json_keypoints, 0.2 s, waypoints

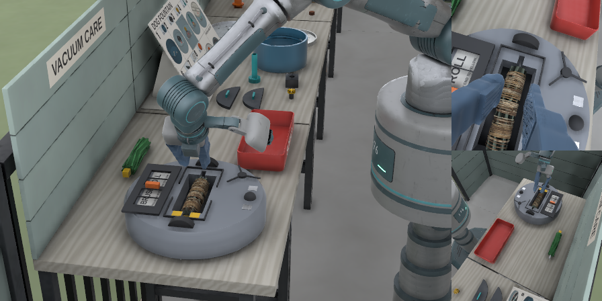R 626 127 993, -19 -51 -84, -94 35 0, 28. Camera 790 1550 1815, -13 -86 -49, -99 16 -2
{"arm": {"points": [648.9, 189.1, 1092.8, 648.3, 119.0, 992.5, 603.6, 135.6, 992.5]}}

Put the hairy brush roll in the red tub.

{"arm": {"points": [648.9, 189.3, 1092.7, 648.0, 119.2, 992.5, 603.2, 135.8, 992.6]}}
